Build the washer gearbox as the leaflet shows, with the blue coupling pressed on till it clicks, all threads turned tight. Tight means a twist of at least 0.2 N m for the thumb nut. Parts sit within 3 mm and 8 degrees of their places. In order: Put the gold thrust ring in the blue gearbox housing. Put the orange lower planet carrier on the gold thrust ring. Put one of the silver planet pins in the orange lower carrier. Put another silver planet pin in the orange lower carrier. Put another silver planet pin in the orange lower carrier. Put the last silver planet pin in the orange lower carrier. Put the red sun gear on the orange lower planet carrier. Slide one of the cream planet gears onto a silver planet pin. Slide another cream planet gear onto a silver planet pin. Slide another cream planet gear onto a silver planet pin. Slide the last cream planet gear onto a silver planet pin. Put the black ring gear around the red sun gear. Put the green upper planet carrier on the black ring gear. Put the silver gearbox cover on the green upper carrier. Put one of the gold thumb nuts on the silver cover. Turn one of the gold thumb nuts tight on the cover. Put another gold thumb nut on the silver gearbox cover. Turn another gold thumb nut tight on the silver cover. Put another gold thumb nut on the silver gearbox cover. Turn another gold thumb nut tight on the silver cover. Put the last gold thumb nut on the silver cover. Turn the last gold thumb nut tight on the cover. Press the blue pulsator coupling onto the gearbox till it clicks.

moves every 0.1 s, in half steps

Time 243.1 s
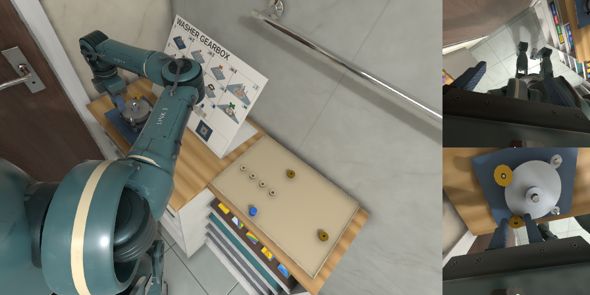C555 R426653393501600499578499437032e487588352 L353561321499600500600501501110e297541286

R500500500500384502500
R500500500500386502500
R500500500500386502500e498496500
R500500500500386500500
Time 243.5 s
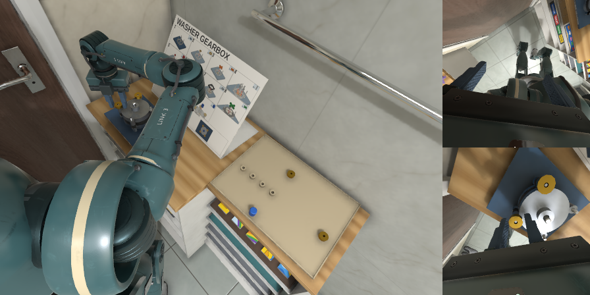C555 R426653393500600499599500516032e488588352 L353561321500600500600500501110e297542286

R500500500500410500500
R500500500498456500500
hold
R500500500500498500500
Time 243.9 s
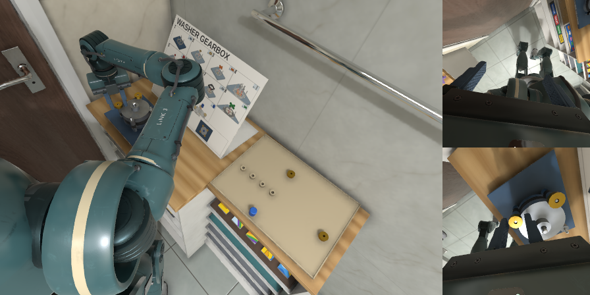C555 R426653393501600499589500545032e487588352 L353561321499600500600501501110e297542286

R500500500500500500481
R500500500
hold
hold
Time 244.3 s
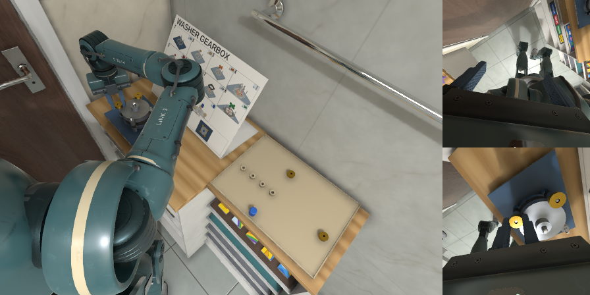C555 R426653393501600499589500545023e487588352 L353561321499600500600501501110e297542286

hold
hold
R502500500502526500500
R502500500502570500500
R502500500500602498500
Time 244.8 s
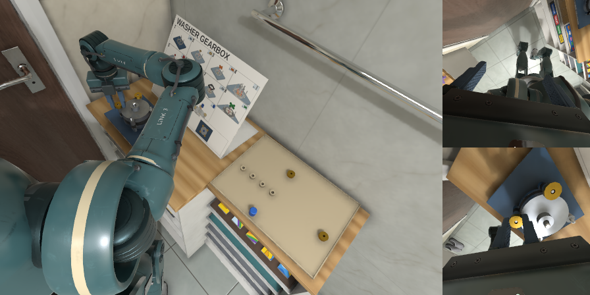C555 R426653393500600499599500514023e488588352 L353561321500600500600500501110e297542286

R502500500500614498500
R502500500500616498500
R502500500500614498500
R502500500500614496500
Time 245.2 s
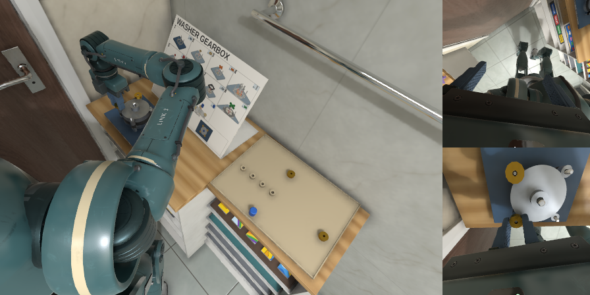C555 R426653393499600499577500436023e488588352 L353561321500600500600500501110e297542286

R502500500500616496500
R502500500500616496500e494486501
R502500500500612498500
R502500500498614498500
